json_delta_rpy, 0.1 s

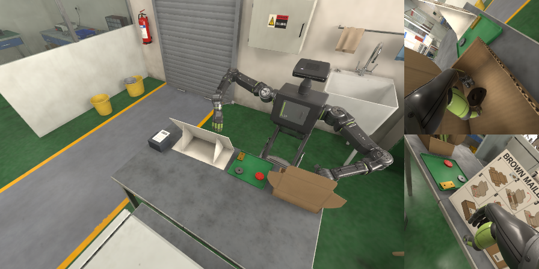R 363 -400 910, 0 1 -100, 82 58 1, 29, tips 15 25 124, 20 69 125, 4 69 125, -12 69 122, -28 71 109. L 507 184 823, 20 2 -98, -22 98 -2, 55, tips 15 -11 124, 24 -81 125, 7 -82 126, -10 -40 62, -22 -40 55. Base. Camera 1238 150 1825, -56 -46 -69, -61 79 -3

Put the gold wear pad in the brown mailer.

{"left": {"index": {"index_x": -1.1, "index_y": 0.4, "index_z": 0.0}, "little": {"little_x": 0.1, "little_y": -0.2, "little_z": 1.5}}}
